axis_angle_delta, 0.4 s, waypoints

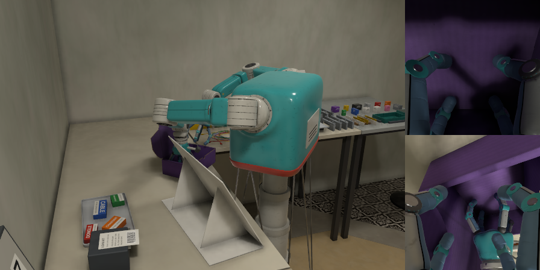R 434 -132 933, 18 40 -90, -38 87 31, 79, tips 0 -46 123, 46 0 123, 0 46 123, -45 0 123. L 443 -7 835, 1 -1 -100, -70 72 -1, 67, tips 0 40 124, 40 0 123, 0 -40 123, -40 0 123. Base. Camera -364 1275 1538, 45 -83 -34, -88 -47 -1

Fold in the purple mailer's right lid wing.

right position: 2.6 1.1 -0.8; rotation: 0.02 0.00 -1.00 8.8; gripper: 8.0; thumb: 0.0 0.0 0.0; index: 0.0 0.0 0.0; middle: 0.0 0.1 0.0; ring: -0.3 0.0 0.0
left position: -0.3 0.1 -1.4; rotation: -0.39 0.92 0.07 0.4; gripper: 6.7; thumb: 0.0 0.0 0.0; index: -0.5 0.0 0.1; middle: 0.0 0.0 0.0; ring: 0.9 0.0 0.0
base: 0.0 0.0 0.0
